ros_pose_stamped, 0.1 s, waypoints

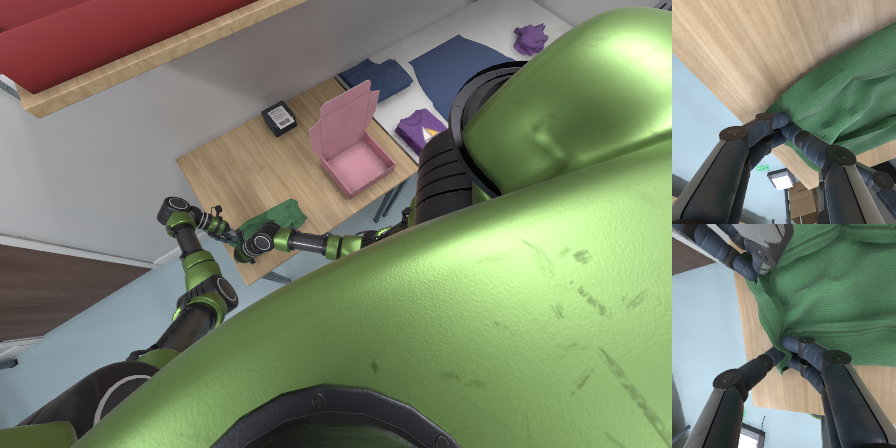R 398 167 829, 24 24 -94, 1 -97 -24, 0, tips 0 -7 146, 12 6 147, -12 7 148. L 497 190 827, -17 0 -99, -55 -83 10, 0, tips 0 6 145, 12 -3 147, -12 -3 147. Base. Camera 76 -28 1700, 26 -18 -95, -56 -83 0
right_pose: {position: {x: 0.3984, y: 0.1669, z: 0.8289}, orientation: {x: -0.985, y: 0.008, z: -0.120, w: 0.122}}
right_gripper: {position: 0.0000}
right_thumb: {thumb_x: 0.0000, thumb_y: -0.0070, thumb_z: 0.1462}
right_index: {index_x: 0.0115, index_y: 0.0060, index_z: 0.1473}
right_middle: {middle_x: -0.0115, middle_y: 0.0072, middle_z: 0.1477}
left_pose: {position: {x: 0.4974, y: 0.1901, z: 0.8271}, orientation: {x: 0.952, y: -0.293, z: -0.081, w: 0.026}}
left_gripper: {position: 0.0000}
left_thumb: {thumb_x: 0.0000, thumb_y: 0.0063, thumb_z: 0.1450}
left_index: {index_x: 0.0115, index_y: -0.0031, index_z: 0.1468}
left_middle: {middle_x: -0.0115, middle_y: -0.0026, middle_z: 0.1469}
base: {forward: 0.0000, left: 0.0000, turn_left: 0.000}

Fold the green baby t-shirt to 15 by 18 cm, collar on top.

right_pose: {position: {x: 0.3977, y: 0.1673, z: 0.8285}, orientation: {x: -0.985, y: 0.007, z: -0.117, w: 0.123}}
right_thumb: {thumb_x: 0.0000, thumb_y: 0.0206, thumb_z: 0.1295}
right_index: {index_x: 0.0115, index_y: -0.0159, index_z: 0.1358}
right_middle: {middle_x: -0.0115, middle_y: -0.0153, middle_z: 0.1361}
left_pose: {position: {x: 0.4984, y: 0.1925, z: 0.8274}, orientation: {x: 0.957, y: -0.278, z: -0.081, w: 0.012}}
left_thumb: {thumb_x: 0.0000, thumb_y: 0.0113, thumb_z: 0.1429}
left_index: {index_x: 0.0115, index_y: -0.0111, index_z: 0.1448}
left_middle: {middle_x: -0.0115, middle_y: -0.0106, middle_z: 0.1449}
base: {forward: 0.0001, left: 0.0004, turn_left: 0.000}
